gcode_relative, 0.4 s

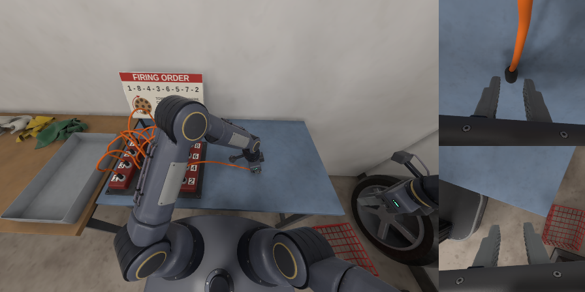R 210 -448 241, 19 9 -98, 42 -91 0, 28. L 407 -163 52, 3 -32 -95, 99 11 0, 28. Base. Head 3 53. Camera 45 1 701, 60 3 -80, 5 -100 0

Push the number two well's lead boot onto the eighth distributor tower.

T1 G91 G1 X0.1 Y0.4 Z0.2
T2 G91 G1 X-1.5 Y-4.7 Z-21.2 A2.6 B-0.2 C1.7 S28.2
